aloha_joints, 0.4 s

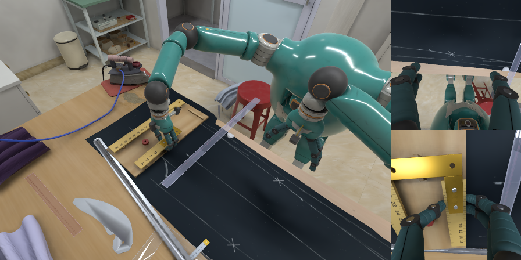R joints 123 76 -94 83 105 -81 -58, 597 -319 33, 1 0 -100, 1 100 0, 35, tips 0 -27 145, 12 25 146, -12 25 146. L joints 118 49 -49 108 -76 113 -1, 434 64 165, 0 0 -100, 0 -100 0, 126, tips 0 75 145, 12 -74 147, -12 -74 147. Torso joints 334. Base. Camera 895 105 672, -49 -44 -75, -67 75 0
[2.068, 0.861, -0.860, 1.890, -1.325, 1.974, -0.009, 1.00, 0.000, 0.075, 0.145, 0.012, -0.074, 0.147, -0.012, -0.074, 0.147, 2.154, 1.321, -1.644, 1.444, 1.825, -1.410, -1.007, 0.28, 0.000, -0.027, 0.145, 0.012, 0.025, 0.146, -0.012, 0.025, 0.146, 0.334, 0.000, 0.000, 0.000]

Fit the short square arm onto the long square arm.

[2.067, 0.860, -0.860, 1.891, -1.326, 1.974, -0.008, 1.00, 0.000, 0.075, 0.145, 0.012, -0.074, 0.147, -0.012, -0.074, 0.147, 2.220, 1.413, -1.657, 1.549, 1.842, -1.451, -1.199, 0.16, 0.000, -0.012, 0.140, 0.012, 0.014, 0.143, -0.012, 0.014, 0.143, 0.334, 0.000, 0.000, 0.000]
